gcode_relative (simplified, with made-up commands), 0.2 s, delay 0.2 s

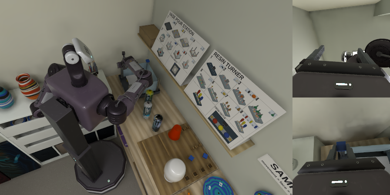R 617 220 181, 39 59 -70, 84 -55 1, 30. L 230 186 429, 0 0 100, -95 32 0, 110. Base. Camera -255 -559 1174, 55 30 -78, 58 -81 9

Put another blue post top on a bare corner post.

T1 G91 G1 X0.0 Y0.0 Z0.0 A0.0 B0.0 C0.0 S46.5
